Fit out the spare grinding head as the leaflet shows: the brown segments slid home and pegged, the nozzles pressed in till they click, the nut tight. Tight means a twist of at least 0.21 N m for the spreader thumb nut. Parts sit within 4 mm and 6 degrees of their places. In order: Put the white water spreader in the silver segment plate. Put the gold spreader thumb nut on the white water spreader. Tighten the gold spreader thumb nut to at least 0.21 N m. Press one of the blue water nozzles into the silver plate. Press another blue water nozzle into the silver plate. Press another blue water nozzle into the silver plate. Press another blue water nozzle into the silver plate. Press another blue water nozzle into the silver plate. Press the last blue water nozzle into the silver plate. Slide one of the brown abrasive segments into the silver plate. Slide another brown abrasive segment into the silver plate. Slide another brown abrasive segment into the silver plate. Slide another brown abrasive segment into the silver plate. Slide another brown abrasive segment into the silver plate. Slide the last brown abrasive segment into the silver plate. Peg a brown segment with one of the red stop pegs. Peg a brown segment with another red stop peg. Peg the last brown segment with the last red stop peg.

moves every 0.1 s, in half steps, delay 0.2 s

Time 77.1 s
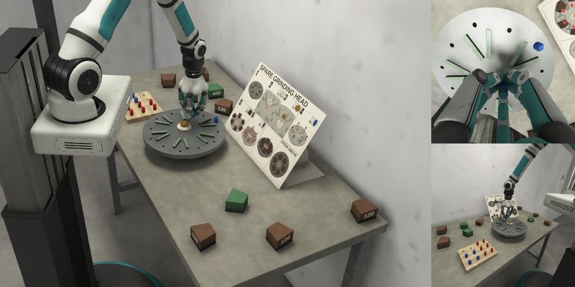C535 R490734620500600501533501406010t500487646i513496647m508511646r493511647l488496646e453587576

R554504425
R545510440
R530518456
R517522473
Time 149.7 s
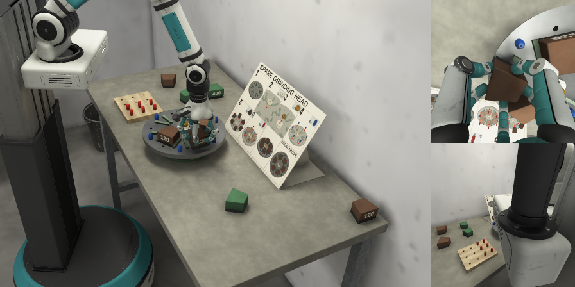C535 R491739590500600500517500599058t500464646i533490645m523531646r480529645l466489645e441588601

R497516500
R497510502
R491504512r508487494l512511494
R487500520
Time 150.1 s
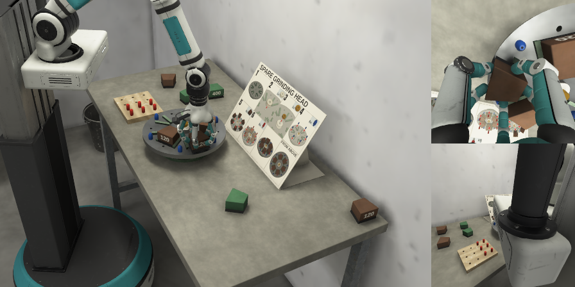C535 R491742590500600500518500598058t500464646i533490645m523531646r480529645l466489645e442590601

R485496523
R486498525
R487498522
R489496518
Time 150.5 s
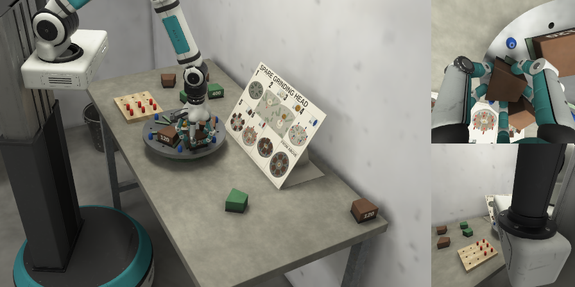C535 R489742595500600500518500598058t500464646i533490645m523531646r480529645l466489645e442589602

R491498512
R493498508
hold
Rt501511496i487507495m486481490
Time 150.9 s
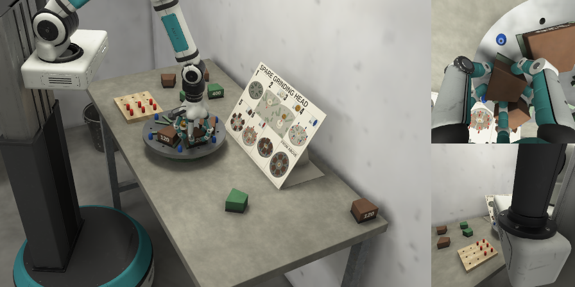C535 R487742598500600500518500598058t500463646i533489645m523531646r479529645l466489645e442589605

hold
R494496505501502502500
Rm487482491
hold
R494498505t500509497i490505496m490486494r507491496l510507496
R495498504t500503499i497502499m496495498r502497499l503503499
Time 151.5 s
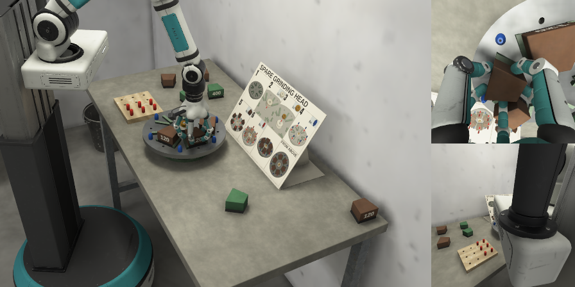C535 R487742598500600500518500598058t500463646i533489645m523531646r479528645l465488646e442588605

R497498500t500499500i501500500m500501500r499500500l499500500
Rm500501500r499501500
R499498498t500499500m500501500
Ri501500500r500501500l499501500
R499492498t500497500i503500500m501502500r498502500l497500500
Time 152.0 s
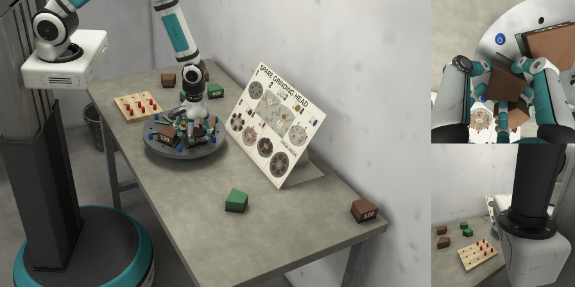C535 R487742598500600500518500598062t500461646i534488646m524532646r478530645l464487646e442589605

R499470498t500493500i509498500m504506500r496506500l492499500
R497444500t500491500i510497500m505508500r495507501l491498500
R495420506t500495500m503505500r495506501
R492414523502498499500t500498500i504499501m501502500r497504501l497499501
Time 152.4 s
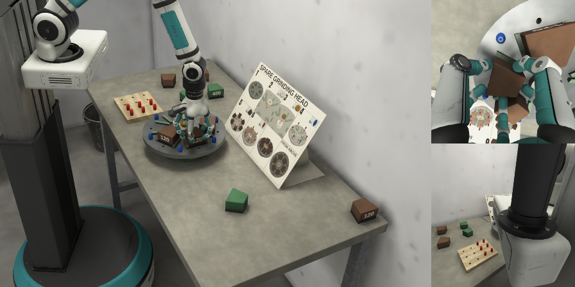C535 R487736598500600500518500598074t500454646i541487646m527537646r475534646l458486646e438585605

R482446563500496500500
R473490602500494500500
R470514621500492500500
R469520623501492502500
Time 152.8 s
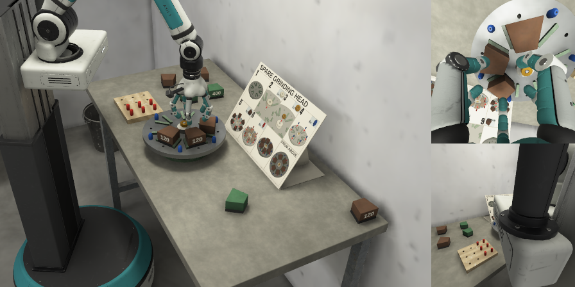C535 R485725608500600500516500599079t500452646i545485647m528539646r472538647l455485647e430577609

R466522619501492502500
R465522621503494500500l499500500
R465522621502494499500
R466524619502492499500
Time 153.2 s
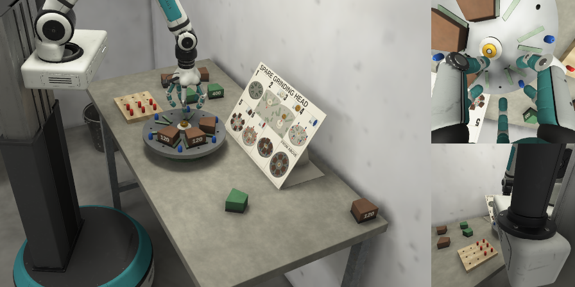C535 R478729634499600499511501599080t500452646i545486647m528539646r472538647l455485647e430577623

R469524620503492500500
R468524621503494500500
R468522621503494500500
R468522621503492500500
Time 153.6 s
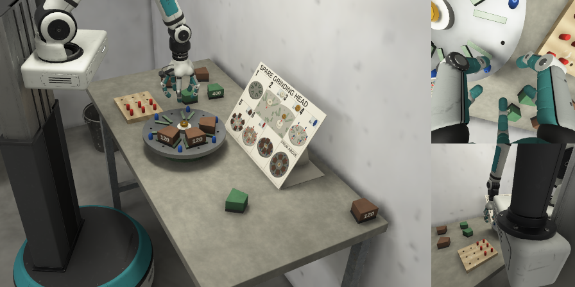C535 R472735661500600499505501600080t500452646i545486647m528539646r472538647l454485647e430581638

R468522621503492500500
R468522621502494499500
R468522621502494499500
R469524620501492502500
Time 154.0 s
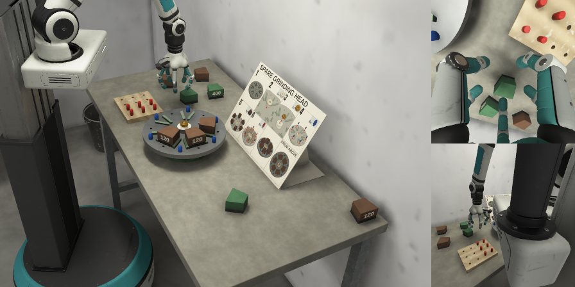C535 R465740687500600500500500600080t500452646i545486647m528539646r472538647l454485647e427587654

R469524620501492502500
R468522615503494500500
R471520606503494500500
R475520593503494500500
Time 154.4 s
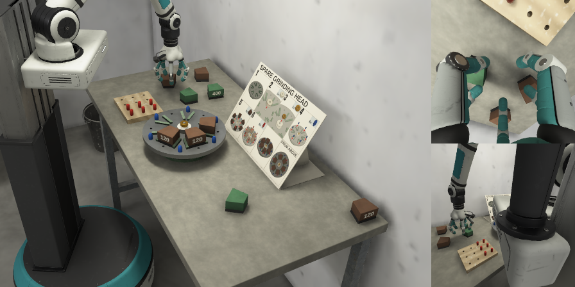C535 R459745714500600499495501600080t500452646i545486647m528539646r472538647l454485647e424596669

R479520575502496499500
R482518560502496499500
R488516541
R493514525
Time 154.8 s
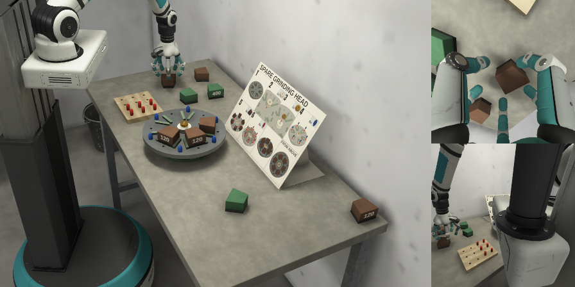C535 R454750733500600499491501600080t500452646i545486647m528539646r472538647l454485647e420606679

R496508511
hold
hold
hold
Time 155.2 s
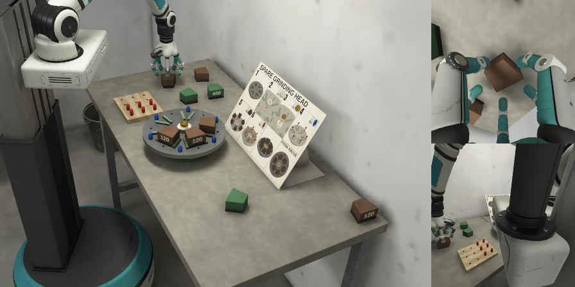C535 R452753738500600500490500600080t500452646i545486647m528539646r472538647l454485647e419611683

R500518500500504500500
R501538502500506500500
R500540500500506500500
R499528498
R498514497502500499500
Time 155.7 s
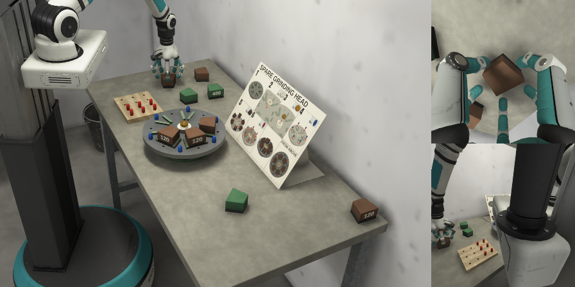C535 R453757738500600500493500600080t500452646i545486647m528539646r472538647l454485647e420614684

hold
hold
hold
Rt500501500i498500500m499499500r501499500l502501500
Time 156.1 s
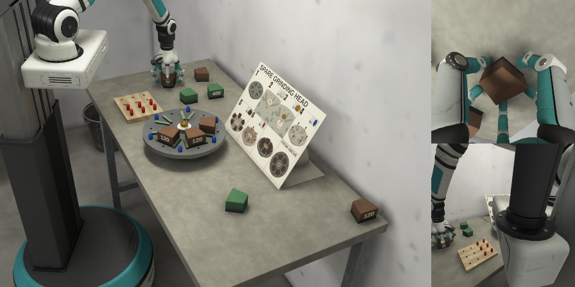C535 R453761738500600500494500600080t500452646i545486647m528539646r472538647l454485647e420617685

Rt500505500i494501500m497496500r503496500l505502500
Rt500508500i491503500m495493500r505493500l509503500
Rt500511500i490504500m494491500r507491500l511503500
Rt500511500i489504500m493491500r507491500l511503500
Rt500510500i495502500m493491500r500499500l505501500
Rt500499500i494502500m501501500r499501500
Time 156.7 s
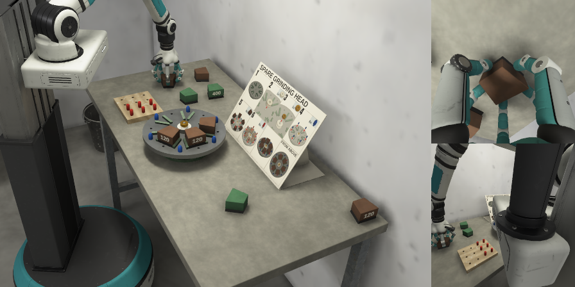C535 R453761738500600500494500600065t500460646i538488647m524533646r476533647l462488647e420617685

Rt500506497i492502497m497493497r505492497l508503497
Rt500512496i485504494m492486494r511484494l516505494
Rt500517493i480506490m488481491r514479490l521507490
R499494498m489482492r512481491l521506491
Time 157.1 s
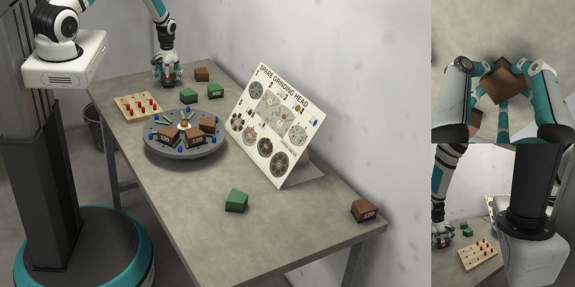C535 R453761738500600500494500600061t500462647i533490647m521531647r478532647l466489647e420617685

R499472498t500516494r510481492
R501446494m491482493r508481493
R503430470500496500500m492482493
R503428440500492500500
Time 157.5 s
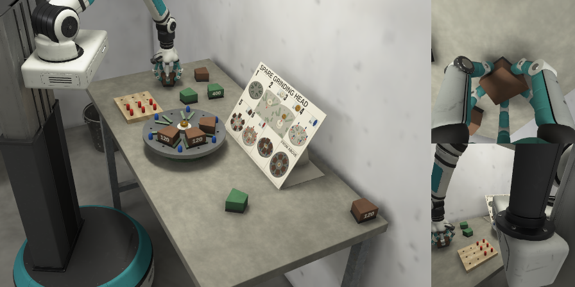C535 R453758738500600500494500600057t500462647i532490646m520530646r481531646l467489646e420616685

R509442408500490500500
R513460386500486500500m493482492r507480492
R513474373498484501500
R513476373498484501500
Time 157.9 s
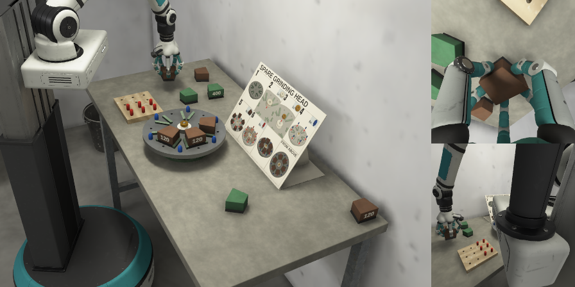C535 R455745723500600501488499599057t500462647i532490646m520530646r481530646l467489646e420601676

R513476373497484500500m494482493r507480492
R513476373499484498500
R512476374500484500500
R513478373500486500500m495481493r506480492
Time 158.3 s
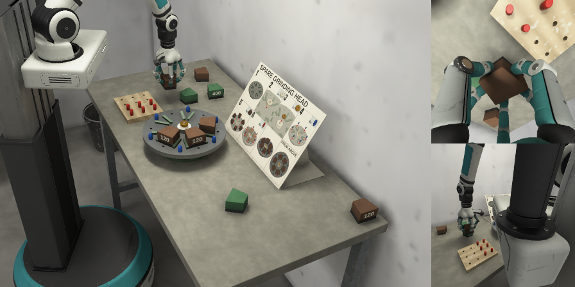C535 R458741696500600501475499597057t500462647i532490646m520530646r480530646l467489646e423589663

R515478375497486500500
R511478377497484500500
R511482387499486498500
R510488398499488498500m495481493r505480492
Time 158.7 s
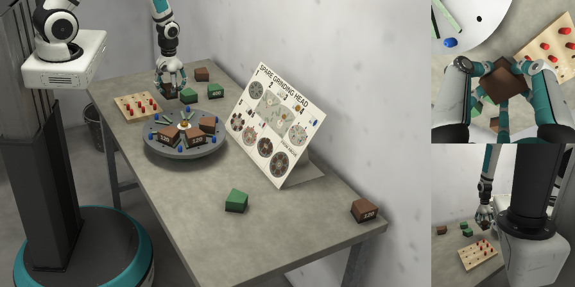C535 R461736669500600501464499593057t500462647i532489646m520530646r481530646l467489646e425582648

R508494417498490501500
R507502435498492501500m496481493r504480492l520507491
R504514462
R501522484
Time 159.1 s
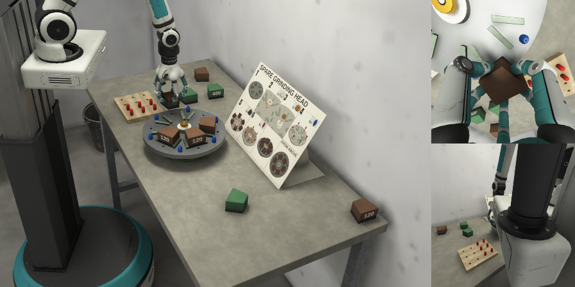C535 R463735649499600501456499590057t500462647i532489646m520530646r481530646l467489646e427578635

R499514498499500498500r503480493
hold
R499496498
hold
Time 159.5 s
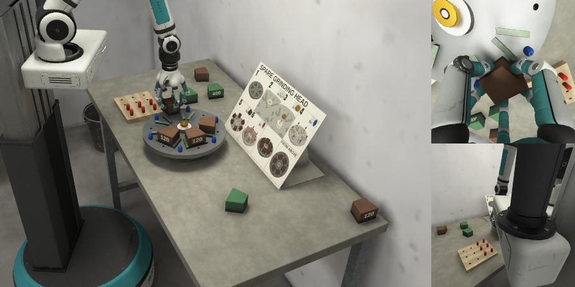C535 R464739646500600500455500589057t500461647i532489646m520529646r480530646l467489646e431580634

Rm497481494r502479493
hold
R498502497
R498510497
R498516497
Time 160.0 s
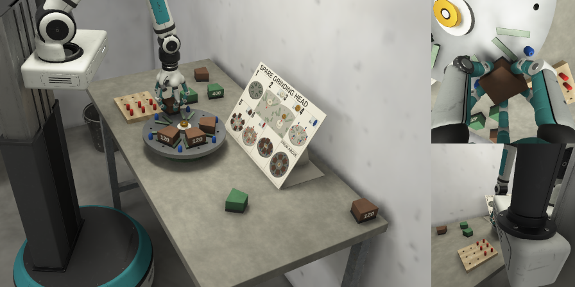C535 R464739646500600500455500589057t500461647i532489646m520529646r480529646l467489646e431580634

R499514496i480507491m498481493r502479493
R502508489
R506500481
R509498476
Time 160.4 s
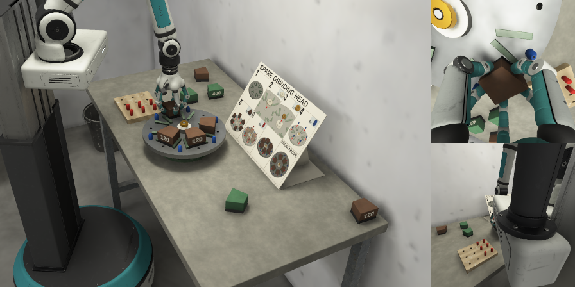C535 R464742645500600500455500589057t500461647i532489646m520529646r480529646l467489646e433583634

R513498473
R511498474t500517494m499481494r501479493l520508491
R508498477
R506498481
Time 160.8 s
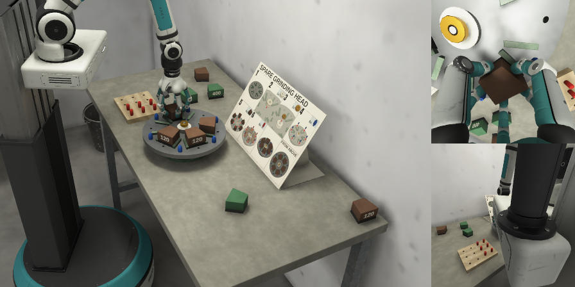C535 R467743640500600500455500589057t500461647i532489646m520529646r480529646l467489646e435583631

R503498488
R503498490
hold
hold
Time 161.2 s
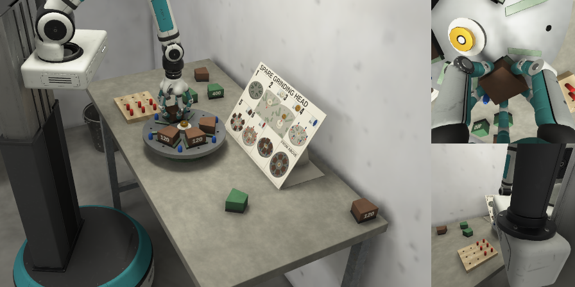C535 R467743638500600500455500589058t500462647i532490646m520530646r480530646l467489646e436583629

Rt500517494m499479493l521507491
hold
R501498494t500508497i489503496m497490497r503490497l511503496
R499498496t500499500i500499500m500499500r500499500l500499500
R499498498m501500500r499500500
R497500500t500499500i501499500l499499500
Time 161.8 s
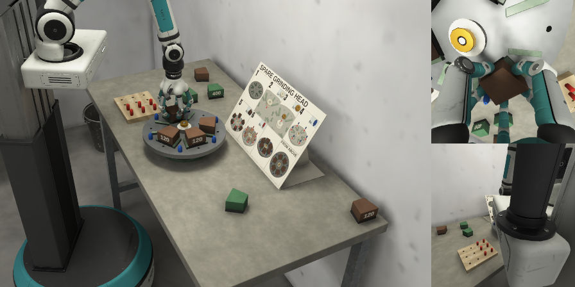C535 R467743638500600500455499589059t500463646i533491646m520532646r480532647l466490646e436583629

R497500500t500499500m501499500r499499500
R497498500t500498500i501499500m501500500r499500500l499499500
R497482500t500495500i505498500m504503500r496503500l495498500
R497456500t500492500i511496500m508506500r493506500l491497500
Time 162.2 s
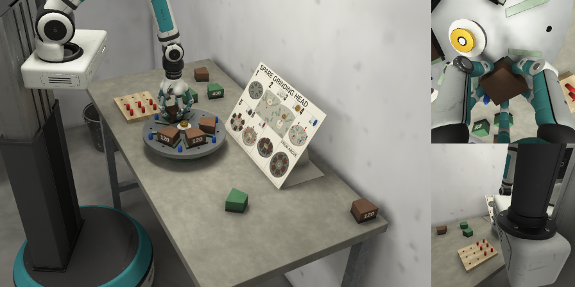C535 R467743638500600500455500590062t500461647i534490647m521533647r479533647l464489647e436583629

R498430504t500492500i511496500m507506500r493506500l491497500
R500412513500502500500t500496500i507497500m504504500r496504500
R506430542500506500500m501501500r498501500l497498500
R517474587500512500500l499499500
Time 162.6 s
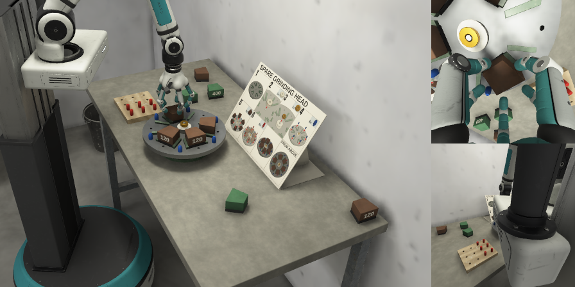C535 R467734638500600500455500590077t500454647i543487647m527538647r474538647l457487647e429578628

R524510617500516503500
R526524623501518502500
R525526621502518499500
R522528621502516499500
